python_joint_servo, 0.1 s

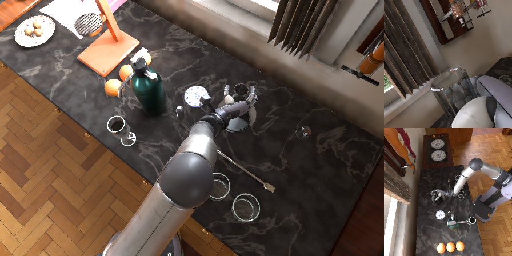R joints 141 40 -16 101 19 57 55, 539 -527 153, 94 -25 -24, -26 -97 0, 61, tips 12 3 105, 18 78 105, 3 76 105, -10 77 103. Torso joints 778. Camera 137 -369 830, 40 1 -92, -13 -99 -6
arm.servo_j([2.464, 0.690, -0.282, 1.768, 0.338, 0.998, 0.966])
arm.gripper.move(0.061)
arm.move_thumb(0.012, 0.003, 0.105)
arm.move_index(0.018, 0.078, 0.105)
arm.move_middle(0.003, 0.076, 0.105)
arm.move_ring(-0.010, 0.077, 0.103)
torso.move(0.778)

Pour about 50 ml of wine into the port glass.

arm.servo_j([2.577, 0.688, -0.364, 1.901, 0.298, 1.045, 0.988])
arm.gripper.move(0.081)
arm.move_thumb(0.013, -0.009, 0.104)
arm.move_index(0.018, 0.085, 0.105)
arm.move_middle(0.003, 0.088, 0.105)
arm.move_ring(-0.010, 0.086, 0.102)
